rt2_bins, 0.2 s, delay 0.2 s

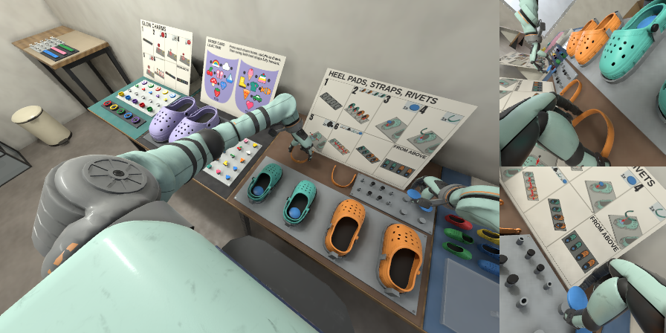R 580 -234 52, 7 1 -100, 97 25 7, 20, tips 13 17 104, 12 62 105, 5 37 58. L 542 143 37, 1 0 -100, -1 100 0, 47, tips 13 1 105, 13 -79 106, 5 -37 57. Base. Camera 96 42 594, 43 35 -83, 57 -82 -5

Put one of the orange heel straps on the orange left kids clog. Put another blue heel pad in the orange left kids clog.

0 100 144 142 127 131 120 240 128 128 128 128 128 128 128 128 128 123 128 141 129 129 126 153 128 128 128 128 128 128 128 128 128 128 128 128
